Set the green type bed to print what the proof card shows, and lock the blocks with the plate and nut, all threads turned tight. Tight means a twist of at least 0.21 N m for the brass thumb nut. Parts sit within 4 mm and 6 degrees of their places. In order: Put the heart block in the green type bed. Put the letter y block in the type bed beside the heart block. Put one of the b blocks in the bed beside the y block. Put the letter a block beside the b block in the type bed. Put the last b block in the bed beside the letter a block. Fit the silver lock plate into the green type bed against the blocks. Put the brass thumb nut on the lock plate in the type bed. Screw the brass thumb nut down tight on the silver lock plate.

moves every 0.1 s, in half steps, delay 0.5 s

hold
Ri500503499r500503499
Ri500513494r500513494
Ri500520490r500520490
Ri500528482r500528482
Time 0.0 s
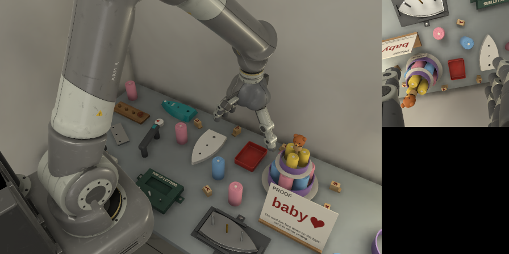C544 R531676429500600500436500577152t500408676i530590678m500590678r470590678e472544382

Ri500522485r500522485
Ri500515489r500515489
Ri500507494r500507494
hold
Rt500501500m500499500
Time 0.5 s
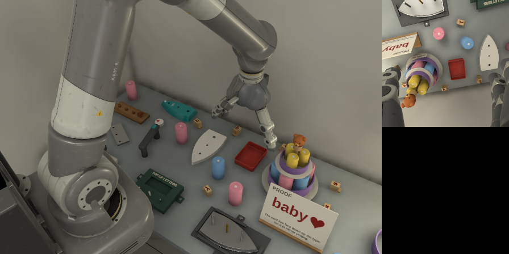C544 R531676429500600500436500577152t500408676i530609669m500590678r470609669e472544382

R507496506t500509500m500491500
R518490516502498499500t500512500m500488500
R533494529503494497500t500511500m500489500
R550500544506490495500t500509499m500490499
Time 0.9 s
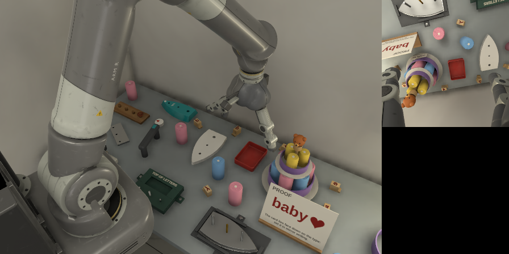C544 R531676429500600500436500577152t500407676i530622659m500590678r470622659e472544382

R565508556508488494500t500508499m500489499
R576514566509488492500t500507499m500489499
R582520570509488492500t500506500m500488500
R582522570510486493500t500507500m500487500
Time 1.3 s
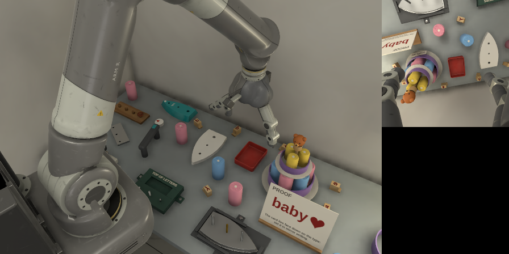C544 R535675432501600501434500575137t500418676i530621661m500578679r470621661e474545383

R580526569510486493500t500508500m500487500
R580530567510488493500t500509500m500487500
R571536563510488493500t500509500m500488500
R560542553510490493500t500509500m500488500
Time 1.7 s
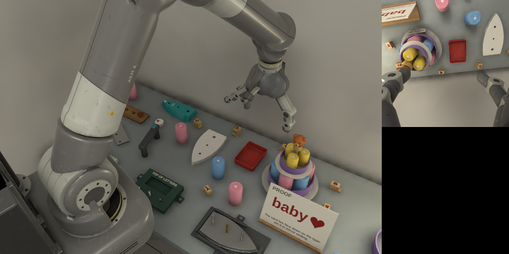C544 R553679448506600508427499568113t500427676i530621661m500563678r470621661e484553391

R541542537508494494500t500509500m500488500
R523538521505496497500t500510500m500488500
R510526509t500510500m500488500
Rt500510500m500489500
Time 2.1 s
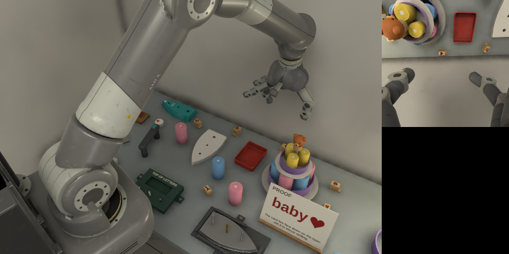C544 R568685461508599514421498561092t500435676i530621661m500550678r470621661e497566397

Rt500511500m500495500
Rt500512500m500496500
Rt500512500
Rt500512500
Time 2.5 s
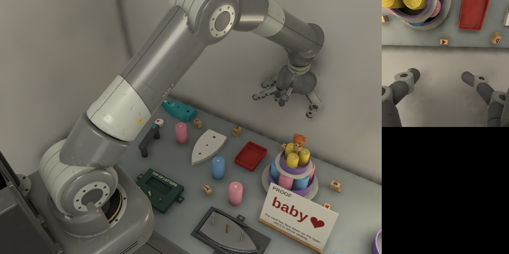C544 R575693467509598518419497558064t500447676i530621661m500534678r470621661e503574400

R500506500t500508500m500500501e494504505
R500516500t500506499i500503497m500490498r500503497e494514505
R500530500t500502500i500504496m500499500r500504496e498528501
R500540500t500505499i500504496m500495498r500504496e500538500
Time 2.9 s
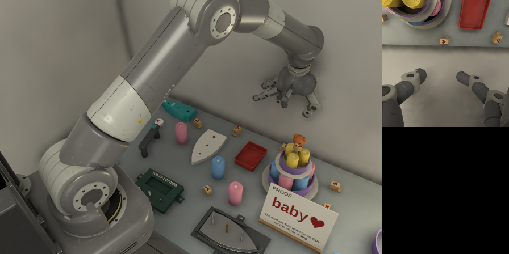C544 R574693467510598518419497558048t500458676i530621661m500529678r470621661e503574400

R500550500t500504500m500505501e502544501
R500548500e502542501
R500540500e498538499
R500538500e498538499
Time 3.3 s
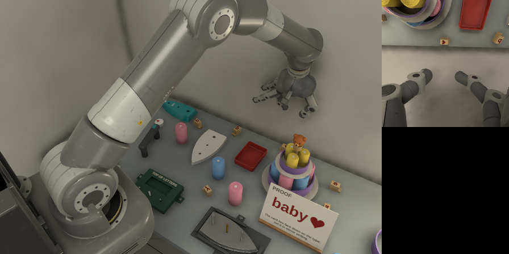C544 R575696467510598518419497558035t500465676i530620661m500524677r470620661e503577401

R500536500e498538499
R500538500e499538498
R500538500e499538498
R500540500e498538499
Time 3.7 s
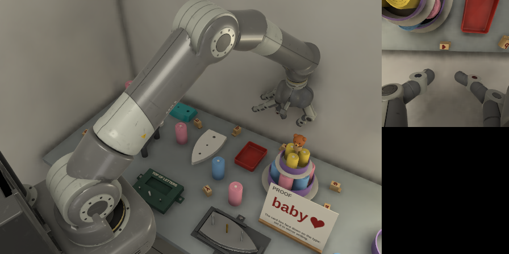C544 R575708467510598518419497558036t500469676i530620661m500528678r470620661e503586401

R500538500e498538499
R500538500e498538499
R500538500e499538498
R500538500e499538498
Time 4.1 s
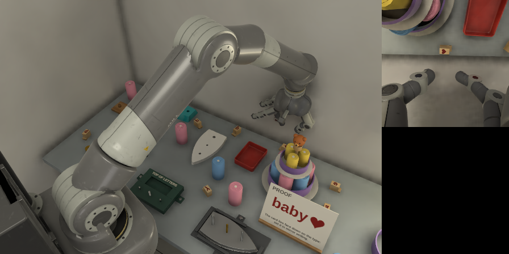C544 R575716467510598518419497558036t500469676i530620661m500528678r470620661e503595401

R500538500e498538499
R500528500e496534499
R500516500e495522496
hold
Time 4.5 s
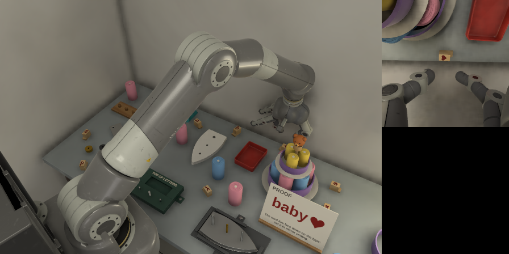C544 R575724467510598518419497558036t500469676i530620661m500528678r470620661e503604401

hold
hold
hold
hold
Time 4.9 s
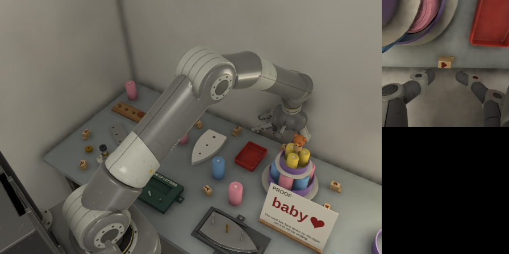C544 R575730467510598518419497558036t500469676i530620661m500528678r470620661e503611401

R501522502
R503544505
R503548503
R502536501502500499500t500504500m500496500
R500522500t500505500m500495500
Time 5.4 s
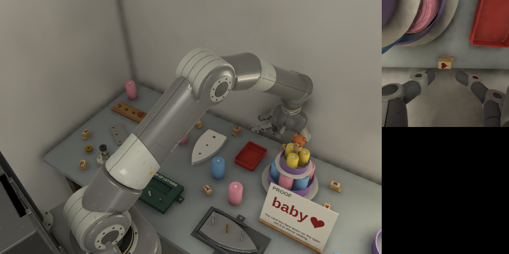C544 R575730467510598518419497558036t500469676i530620661m500528678r470620661e503611401

R498512499m500495500
Rt500505500m500495500
Rt500505500m500495500
R501500498t500501500m500499500
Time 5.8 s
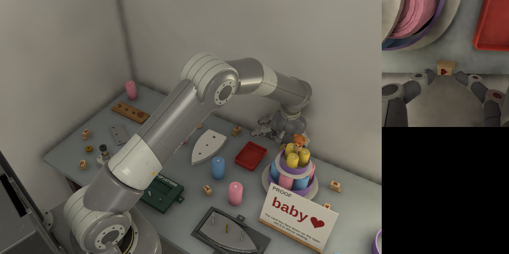C544 R575738468510598518419497558036t500469676i530620661m500528678r470620661e506616402

Rt500504498i500503497m500491496r500503497
R500494500t500510496i500499500m500483493r500499500
R500484500t500514495i500496503m500478491r500496503
R500466500i500494504r500494504
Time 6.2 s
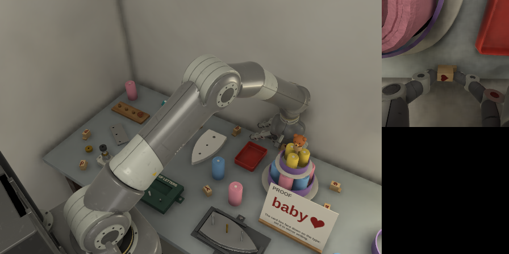C544 R575740468510598519419497558026t500474676i530620661m500523678r470620661e506616402

R500458500i500496503r500496503
R500470500i500498502r500498502
hold
hold
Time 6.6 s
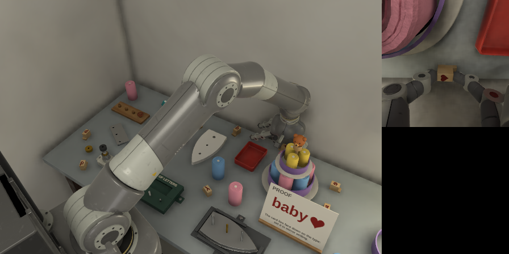C544 R575740467510598519419497558023t500475675i530616664m500521677r470616664e506615402

R490490499500496500500i500499500r500499500
R475478499500492500500i500498501r500498501
R452476499500484500500i500496502r500496502
R430484498499474502500i500494503r500494503
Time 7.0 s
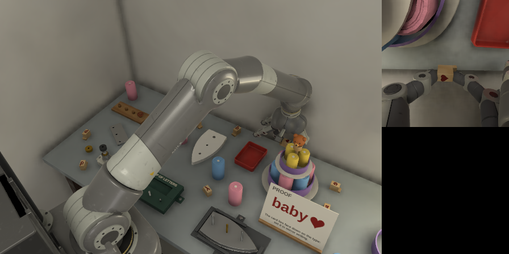C544 R575733467510598519419497558022t500476675i530609670m500521677r470609670e504613401

R411490497501468502500
R399492497501464502500i500494503r500494503
R395492496499462504500i500494503r500494503
R394494498499462504500
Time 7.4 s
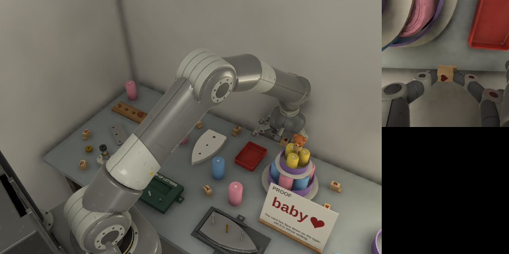C544 R569730467509598520415497553022t500476675i530607671m500521677r470607671e501608399

R395496494501462504500i500496502r500496502e472470483
R398496491501462504500e472472483
R397496489499462504500e477474481
R401496483499464504500e477476479
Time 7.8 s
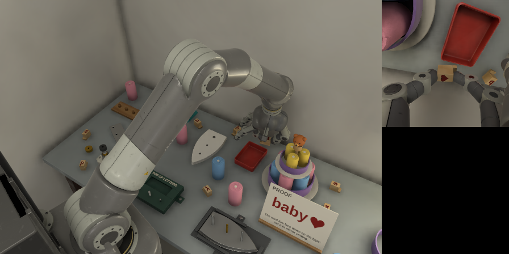C544 R548728467502598521404496528022t500476675i530600674m500521677r470600674e495599393

R402496478499462504500
R401496475499462504500
R402496471499462504500
R404496466499462504500
